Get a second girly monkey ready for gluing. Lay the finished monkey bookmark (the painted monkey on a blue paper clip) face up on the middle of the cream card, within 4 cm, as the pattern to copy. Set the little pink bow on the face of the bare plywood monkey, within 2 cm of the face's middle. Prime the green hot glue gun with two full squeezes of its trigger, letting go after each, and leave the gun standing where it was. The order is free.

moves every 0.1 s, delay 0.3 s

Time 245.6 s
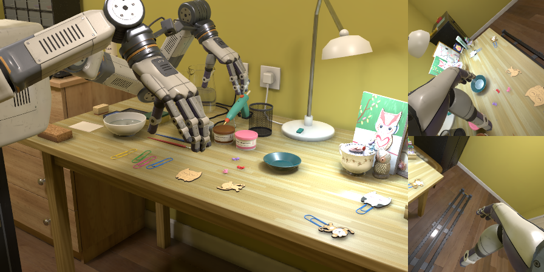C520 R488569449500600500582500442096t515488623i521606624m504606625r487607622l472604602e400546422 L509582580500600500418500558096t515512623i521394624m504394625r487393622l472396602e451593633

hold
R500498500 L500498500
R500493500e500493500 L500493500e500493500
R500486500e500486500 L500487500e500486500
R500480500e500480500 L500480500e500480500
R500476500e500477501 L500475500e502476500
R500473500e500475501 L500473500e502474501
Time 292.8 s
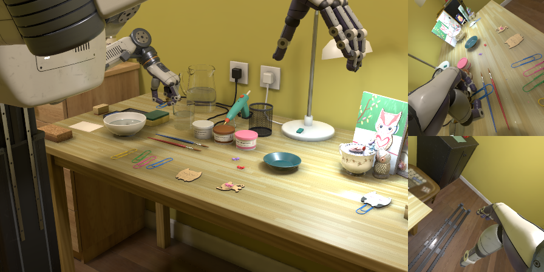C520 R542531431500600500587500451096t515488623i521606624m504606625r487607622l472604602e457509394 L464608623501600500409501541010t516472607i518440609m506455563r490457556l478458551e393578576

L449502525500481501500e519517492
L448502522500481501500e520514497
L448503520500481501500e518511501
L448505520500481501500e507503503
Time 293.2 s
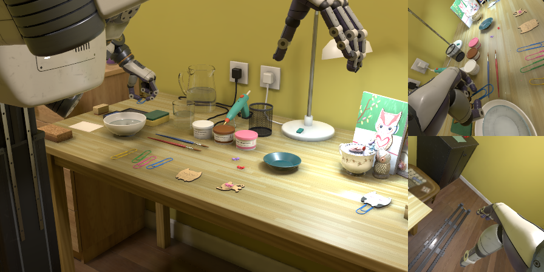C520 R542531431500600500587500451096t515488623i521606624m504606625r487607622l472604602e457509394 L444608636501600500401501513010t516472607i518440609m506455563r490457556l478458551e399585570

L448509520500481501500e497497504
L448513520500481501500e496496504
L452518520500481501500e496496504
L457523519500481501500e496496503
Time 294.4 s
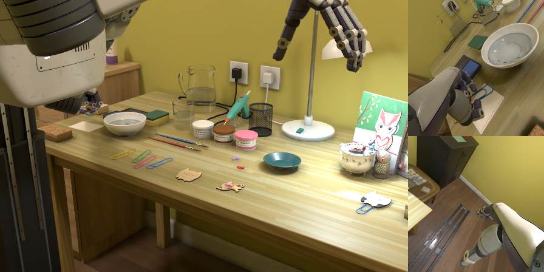C520 R542531431500600500587500451096t515488623i521606624m504606625r487607622l472604602e457509394 L393627656501600499416501446010t516472607i518440609m506455563r490457556l478458551e400585572

Lt500498498i502508496
L500504500
L500511500501500501500
L500517499
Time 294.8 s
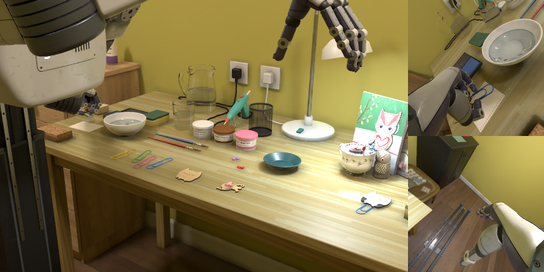C520 R542531431500600500587500451096t515488623i521606624m504606625r487607622l472604602e457509394 L393628656501600500416501445010t516472607i518440609m506455563r490457556l478458551e400585572

L500519499
L500518499
L501516500
L501512500e499499499
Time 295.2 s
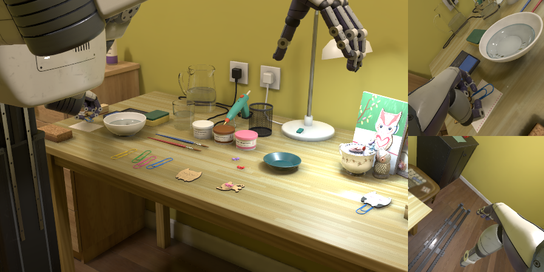C520 R542531431500600500587500451096t515488623i521606624m504606625r487607622l472604602e457509394 L392632656500600501416500445010t517473607i519440609m506455563r490457556l478458551e401586571

L500509500e496498498
L499506500e496498498
L499503500500499500500e498499499
L500501500t499498498i500506496
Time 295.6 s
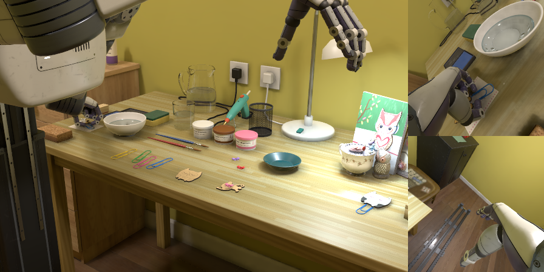C520 R542531431500600500587500451096t515488623i521606624m504606625r487607622l472604602e457509394 L393638656500600501416500445010t517473607i519440609m506455563r490457556l478458551e402586571

Lt499499499m500500501r500500501l501501501
Lm500500502r500501502
hold
Lt500499499i501503498
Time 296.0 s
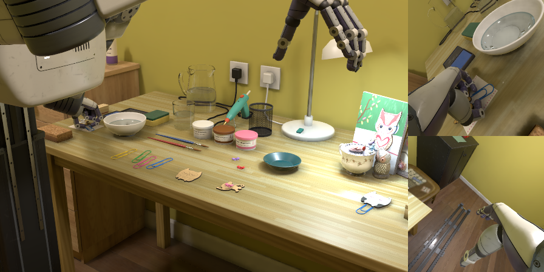C520 R542531431500600500587500451096t515488623i521606624m504606625r487607622l472604602e457509394 L393640656500600501417500444010t517473607i518440608m506455563r490457556l478458551e401585571

Lt500499500i500501500m500500499r500499499l500499499
Lt500502500i500498500
Lt499505501i499496500
Lt499509500i498487500m500501501r500501501l500501501
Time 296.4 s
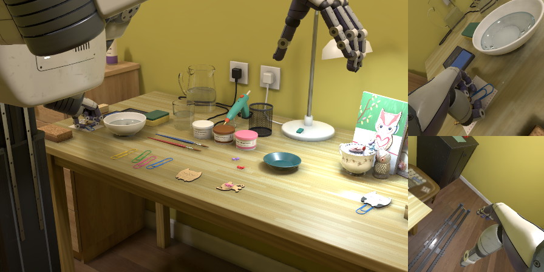C520 R542531431500600500587500451096t515488623i521606624m504606625r487607622l472604602e457509394 L393640656500600501417500444010t517473607i518440608m506455565r490458558l479459552e401586571

Lt498509500m500501505r500502503l500502503
Lt498509500m500500506r500501503l501502506
Lt499506499i500495500m500500506r500501507l500500504
Li500497500m500500506r500501505l500500502
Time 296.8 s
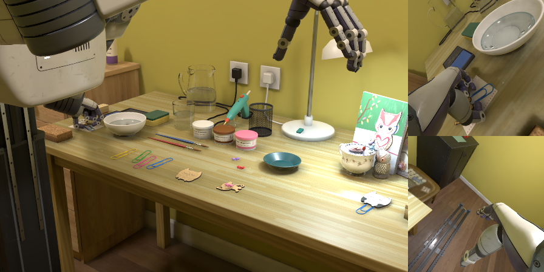C520 R542531431500600500587500451096t515488623i521606624m504606625r487607622l472604602e457509394 L393640656500600501417500444020t516479607i517433608m507456564r490458557l478459552e401586571

Lt501497500i500499500m500501505r500501505l500501504
Lt502496500i500501500
Lt502495500
Lt501499499i500502499l501500500
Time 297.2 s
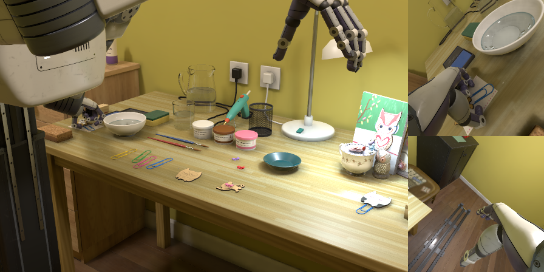C520 R542531431500600500587500451096t515488623i521606624m504606625r487607622l472604602e457509394 L393639656500600501417500444028t515484607i517426608m507456572r490460564l478460556e401586571

L500498500t500500501i500501501
L500492500t500505509i499496509e502501500
L501485500t500511515i499490514e504503501
L503478501t499513514i499485514e505503501
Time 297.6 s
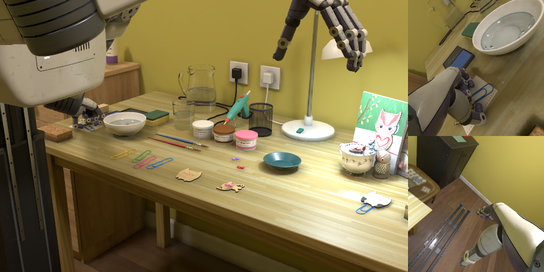C520 R542531431500600500587500451096t515488623i521606624m504606625r487607622l472604602e457509394 L393640656500600501417500444023t517480606i517427607m506457574r490460566l479461560e401586571

L507472501500499499500e503502500
L512467503500499498500i500494503e499500500
L518464504499499497500e496498500
L522459505499498497500t500501500e497497503
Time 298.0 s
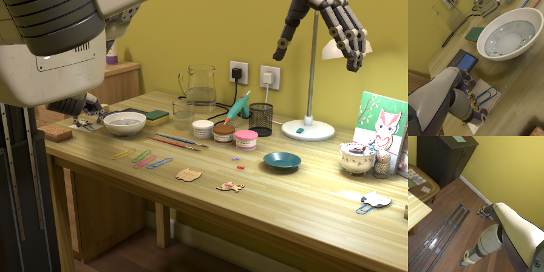C520 R542531431500600500587500451096t515488623i521606624m504606625r487607622l472604602e457509394 L393633656500600501417500444042t516492622i515414623m506457574r490460566l479461559e402586571

L527458505498497496500e502498505
L534460505498497495500e507501508
L542466504499498495500e512504509
L548474504499498495500e517507508
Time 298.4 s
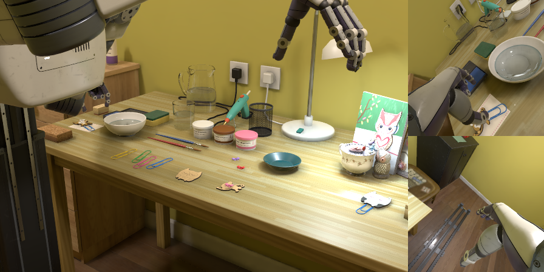C520 R542531431500600500587500451096t515488623i521606624m504606625r487607622l472604602e457509394 L401617658503600500419503442046t516495623i515411624m506457574r490460566l479461559e401586571

L552483503498498495500e522509506
L554491503498497495500e525511505
L555496502499497495500e527512503
L555498502499498495500e528511502
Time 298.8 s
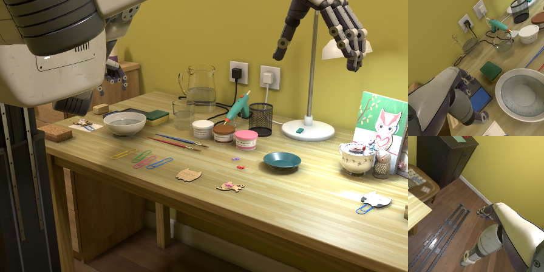C520 R542531431500600500587500451096t515488623i521606624m504606625r487607622l472604602e457509394 L419604659510599499421507439046t516495623i515411624m506457574r490460566l479461559e406587574

L555498502499498495500e529510503
L554499502499498496500e529509502
L555499501499497496500e529508502
L555498501499497495500e530507502
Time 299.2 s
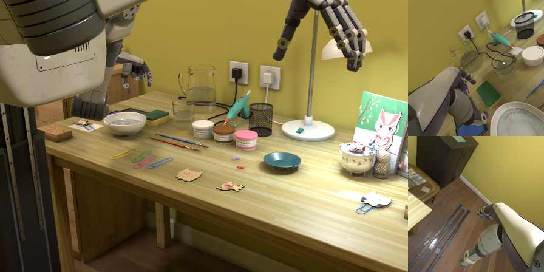C520 R542531431500600500587500451096t515488623i521606624m504606625r487607622l472604602e457509394 L441602660517599497424511436046t516495623i515411624m506457574r490460566l479461559e416592576

L554499501499498495500e530506502
L555499502499498496500e531505502
L554499502499498496500e531503502
L555498502499497495500e532502501
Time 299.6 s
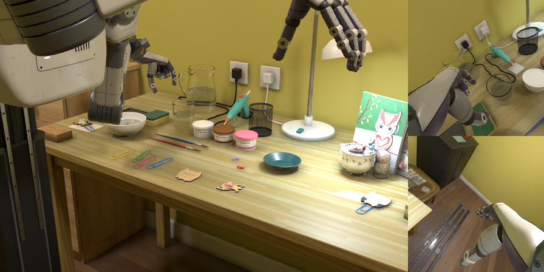C520 R542531431500600500587500451096t515488623i521606624m504606625r487607622l472604602e457509394 L464602661523597496427515433046t516495623i515411624m506457574r490460566l479461559e428595577

L555499502499497495500e532501501
L554501504499498496500e531500502
L554503509499498496500
L551507516499497495500
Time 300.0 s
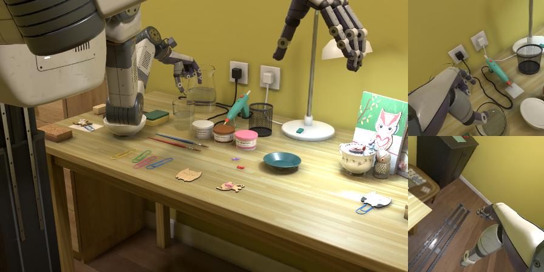C520 R542531431500600500587500451096t515488623i521606624m504606625r487607622l472604602e457509394 L487601662529596495430518431046t516495623i515411624m506457574r490460566l479461559e441597578

L545511522499497495500
L539515528500497495500
L532517531500497496500
L525517529500498497500
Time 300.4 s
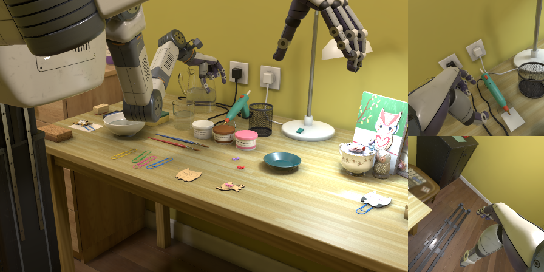C520 R542531431500600500587500451096t515488623i521606624m504606625r487607622l472604602e457509394 L508603667535593494434521428046t516495623i515411624m506457574r490460566l479461559e453595581

L517514525500498497500
L512511520
L507507514
L503503506
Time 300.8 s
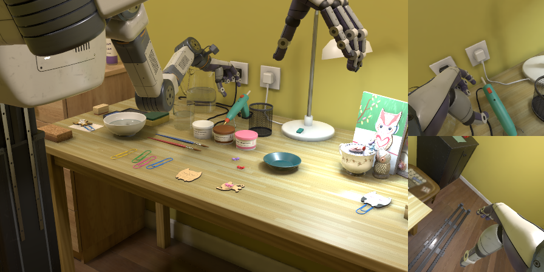C520 R542531431500600500587500451096t515488623i521606624m504606625r487607622l472604602e457509394 L521609678540592494437523426046t516495623i515411624m506457574r490460566l479461559e461590588

hold
hold
L500500500500500499500
hold
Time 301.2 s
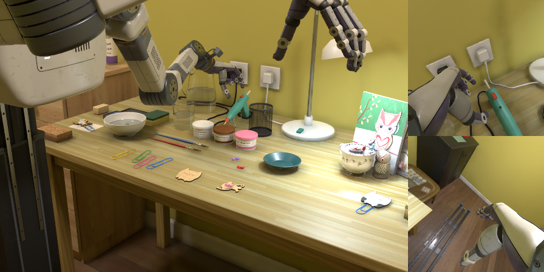C520 R542531431500600500587500451096t515488623i521606624m504606625r487607622l472604602e457509394 L524612683541591495438524425046t516495623i515411624m506457574r490460566l479461559e464587592

hold
Lt500501500i500499500
Lt500504501i500495501
Lt500510501i500490501
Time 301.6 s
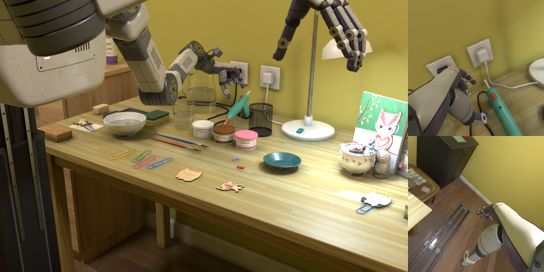C520 R542531431500600500587500451096t515488623i521606624m504606625r487607622l472604602e457509394 L524612683542591495438524425047t516495623i515411624m506457574r490460566l479461559e464587592

Lt500513501i500486500
Lt500511499i500491499
Lt500507499i500494499
hold
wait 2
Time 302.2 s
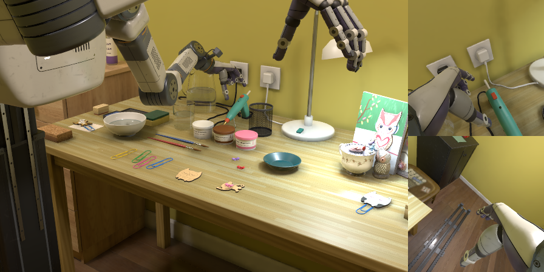C520 R542531431500600500587500451096t515488623i521606624m504606625r487607622l472604602e457509394 L524612683542591495438525425067t516509624i515396624m506457574r490460566l479461559e464587592

hold
L500507500499500499500t500490501i500511501
L500514500498500498500t500489501i500512501
L500521499497501497500t500486501i500513501e503500499
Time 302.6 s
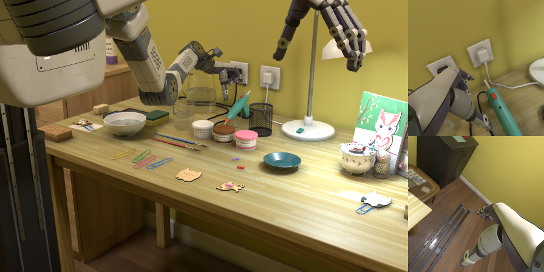C520 R542531431500600500587500451096t515488623i521606624m504606625r487607622l472604602e457509394 L524612683542591495438524425071t515512623i515395624m506457574r490460566l479461559e464587592

L500524498497501497500t500495501i500504501e503499500
L500526498497501496500t500485501i501514501m500500498r500499498l500500498e501498501
L500525499497501496500t499497500i500503500m500499500r500499500l500500501e500497503
L501522498495502495500t500487500i500512500m500500498r500500499l500500499
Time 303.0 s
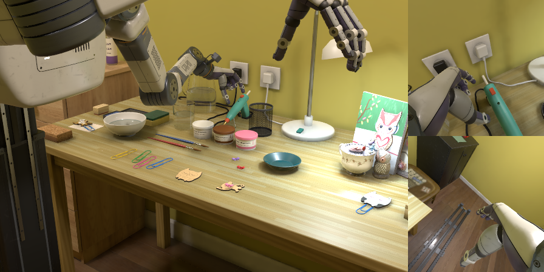C520 R542531431500600500587500451096t515488623i521606624m504606625r487607622l472604602e457509394 L524618683545589492438524425051t516499625i515409625m506457574r490460566l479461559e464587592

L503517497494502494500t499504499i499494499m500500501r500500501l500500501
L505511496494502493500t500504499
L506507496494502493500r500500501
L506503496495502493500
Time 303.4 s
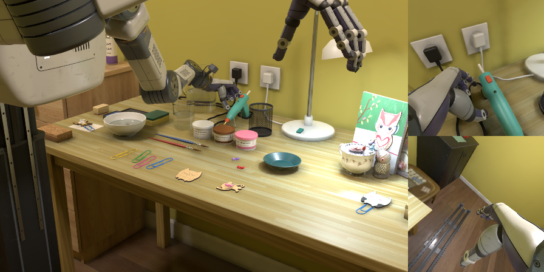C520 R542531431500600500587500451096t515488623i521606624m504606625r487607622l472604602e457509394 L525627682550585486438524425037t515489625i515418626m506456573r490459565l479461559e464586593

L506503496495502493500
L506503496494502493500
L506502496494502494500
L505502496495502495500
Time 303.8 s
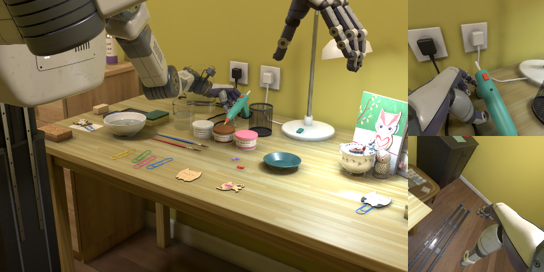C520 R542531431500600500587500451096t515488623i521606624m504606625r487607622l472604602e457509394 L527630680558579478438524425046t515495624i515411625m506457574r490460566l479461559e465583596

L504501497497501496500
L503500498498501497500
L503500498498501497500
L502500500
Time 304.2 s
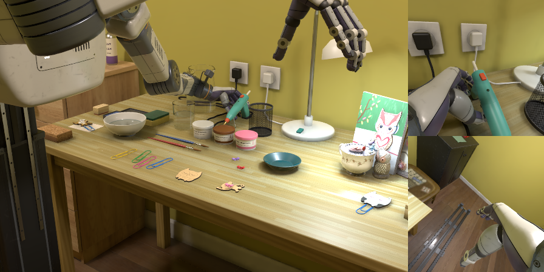C520 R542531431500600500587500451096t515488623i521606624m504606625r487607622l472604602e457509394 L530630678563571470438524425047t515495624i515411625m506457574r490460566l479461559e466580600

hold
hold
hold
Lt500487500i500512500
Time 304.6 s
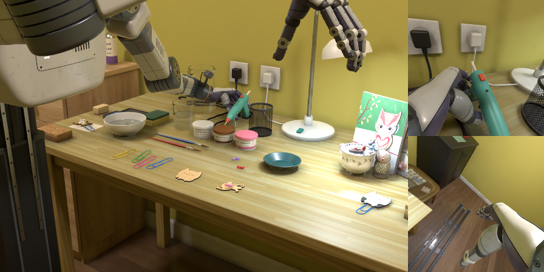C520 R542531431500600500587500451096t515488623i521606624m504606625r487607622l472604602e457509394 L531630677565569468438524425047t515495624i515411625m506457574r490460566l479461559e466578602

hold
Lt500487500i500511500
Lt500501500i500501500
Lt501495499i501507499m500500499r500500499l500500499
Lt501489499i502514498m500500497r500500497l501500497
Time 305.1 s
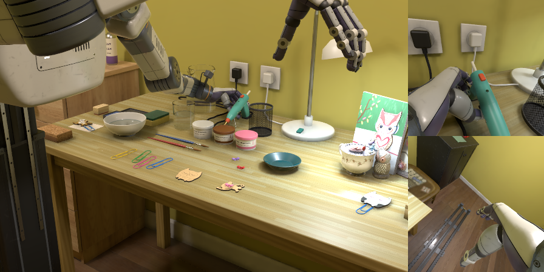C520 R542531431500600500587500451096t515488623i521606624m504606625r487607622l472604602e457509394 L531630677565569468438524425034t515487624i515419626m506457574r490460566l479461559e466578602

Lt501483498i502518498
Lm500500497r500500497
Lt502483497i501518497m500500497r500500497l501499498
L501500501t503484497i501518496m500500497l501499498
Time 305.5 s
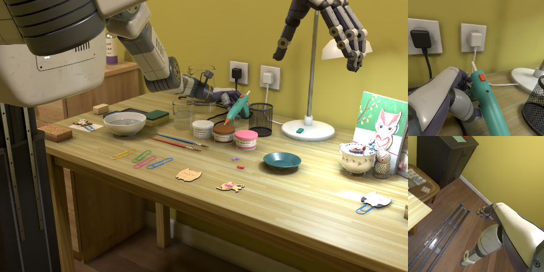C520 R542531431500600500587500451096t515488623i521606624m504606625r487607622l472604602e457509394 L531631677565569468438524425030t515485624i515422625m506457572r490460564l479461558e466578602

L501500502t503485497i501518496m500500497r500500497l500500498
L501501503t503486498m500500497r500500497l500500498
L501501502m500500497l500500498
hold
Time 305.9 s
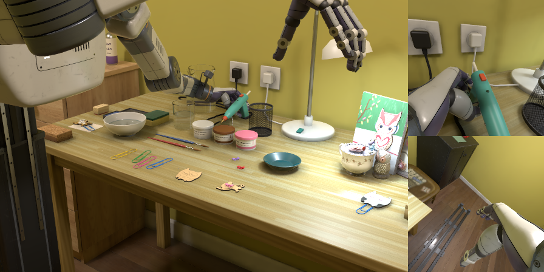C520 R542531431500600500587500451096t515488623i521606624m504606625r487607622l472604602e457509394 L531630678566569469438525425021t514478623i516428625m507457569r490460561l479460555e466578602

Lm500500497r500499498l500499498
hold
hold
Lt502494499i501508499
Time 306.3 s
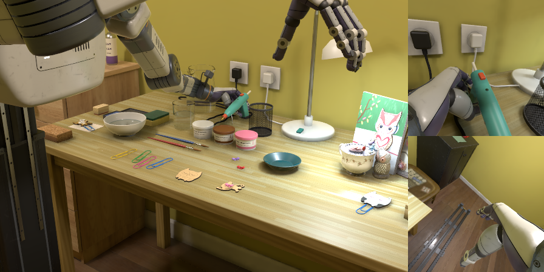C520 R542531431500600500587500451096t515488623i521606624m504606625r487607622l472604602e457509394 L531630678566569469439525425019t514477624i516429625m507457565r490460558l479460553e466577603

Lt500500499i500501500m500500501r500501501l500501501
Lt500502500i500498500
Lt500504500i499496500
Lt502509501i500490500m500500503r500500502l500500502
Lt503511501i500488500m500500506r500500502l500500503
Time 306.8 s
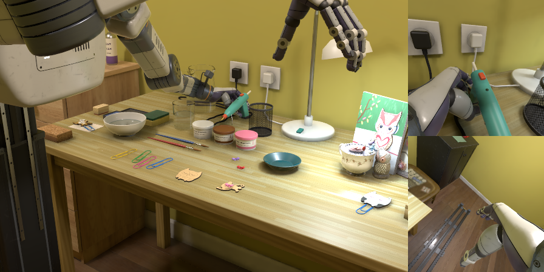C520 R542531431500600500587500451096t515488623i521606624m504606625r487607622l472604602e457509394 L531630678566569469439525425021t514478624i516428625m507457563r491459557l479459552e466577603

Lt504511501i500488500m500500506r499499505
Lt502507500i500494500m500500506r499500504
Lt501503500i499500500m500500504r500501503l500500502
Li500503500m500500503r500500502
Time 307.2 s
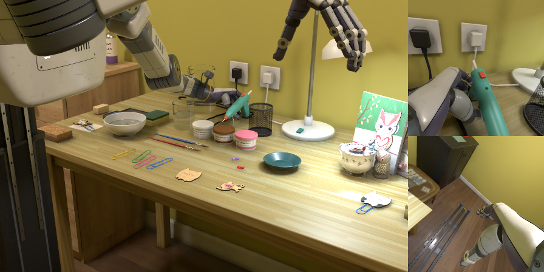C520 R542531431500600500587500451096t515488623i521606624m504606625r487607622l472604602e457509394 L531631678565569468438524425037t514489624i515417625m507457567r491460559l478460554e466577603

Lt500499500r500500502
Lt499498500r500500502l501500502
Lt499497500r500500502
hold
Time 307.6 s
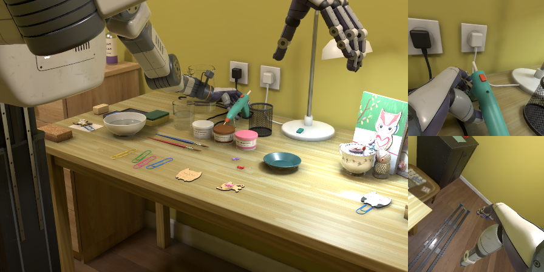C520 R542531431500600500587500451096t515488623i521606624m504606625r487607622l472604602e457509394 L531631678565569468438524425045t516495625i515414625m507457574r490460564l478460557e466576603

Ll500500501
L499500499
L499500498
L498500497l500501501
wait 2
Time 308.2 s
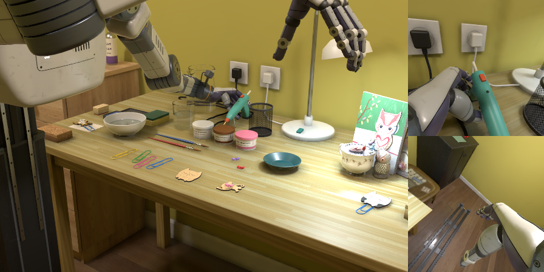C520 R542531431500600500587500451096t515488623i521606624m504606625r487607622l472604602e457509394 L531631678565569468438524425042t515492625i515414625m507457574r490460566l478460559e466577603

hold
Lt501496500i500506500
Lt501490500i500512500
Lt500490500i500512500
Lt500490500i500499500
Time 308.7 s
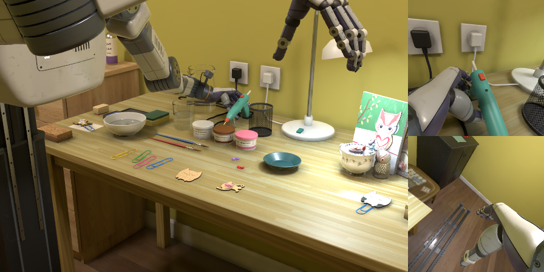C520 R542531431500600500587500451096t515488623i521606624m504606625r487607622l472604602e457509394 L531630677565569468438524425042t515492625i515414625m507457574r490460566l478461560e466578602

Lt500497499i500505499
Lt501492499i501512499m500500497r500500497l501499498
Lt502488498i502521497l501499497
L501500500t502486498i502518497m500500497r500500497
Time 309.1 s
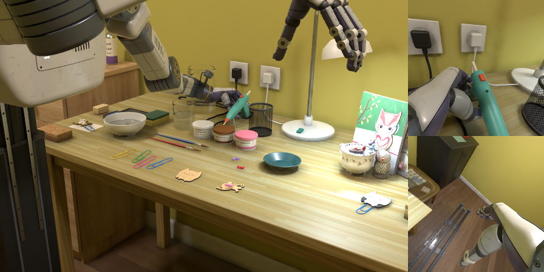C520 R542531431500600500587500451096t515488623i521606624m504606625r487607622l472604602e457509394 L531630677565569468438524425033t515485625i515419626m507457574r490460566l478461560e466578602

L501500501t502483497i502519496m500500497r500500497l501500497
L502500502t502483497i501516497m500500497r500500497
L501500503i501516497m500500497l500500498
Lt503486498i501515497m500500497r500500497l500500498
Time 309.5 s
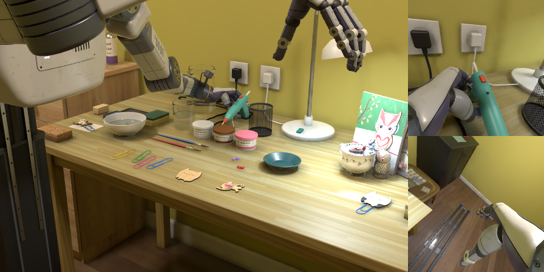C520 R542531431500600500587500451096t515488623i521606624m504606625r487607622l472604602e457509394 L531630677565569469438524425026t515483624i516426625m507457571r490460563l479460557e466578602

hold
Lm500500497r500499497l500499498
hold
hold
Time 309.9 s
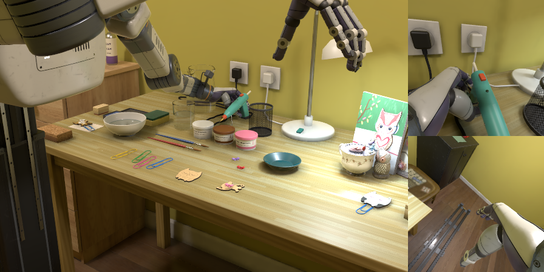C520 R542531431500600500587500451096t515488623i521606624m504606625r487607622l472604602e457509394 L531630678566569469438525425021t514478623i516429625m507457567r490460560l479460554e466577603

Lt501494499i500507499
Lt500501500i500501500m500500501r500501501l500501501
Lt500502500i500498500
Lt500504500i500496500
Lt502508500i500490500m500500503r500500502l500500502
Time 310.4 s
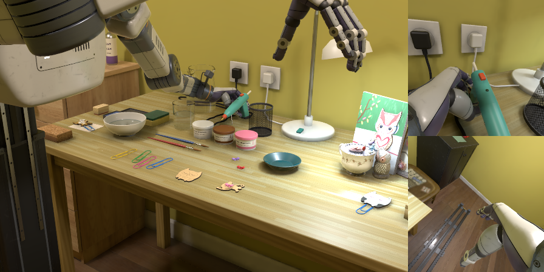C520 R542531431500600500587500451096t515488623i521606624m504606625r487607622l472604602e457509394 L531630678566569469439525425020t514478623i516429625m507457564r490459557l478459552e466577603

Lt502514500i499484500m500500506r500500503l501501502
Lt503514500i499483500m500500506r500501503l501501503
Lt502509500i500491500m500500505r500500502l501501503
Lt501505500i500499500m500500503r500500502l500500502
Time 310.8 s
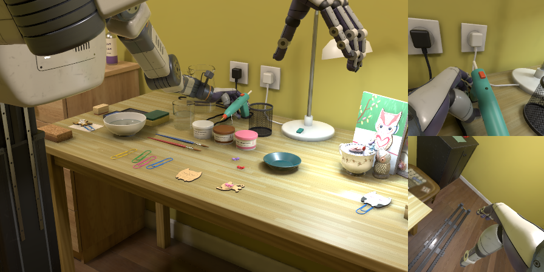C520 R542531431500600500587500451096t515488623i521606624m504606625r487607622l472604602e457509394 L531631678565569468438524425032t513486624i516422625m507457566r490460559l478460554e466577603

Li500503500m500500502r500500502l500500502
Lt501501500r500500502
L499500498t500498500i500502500m500500501r500500502l500500502
Lt500496500
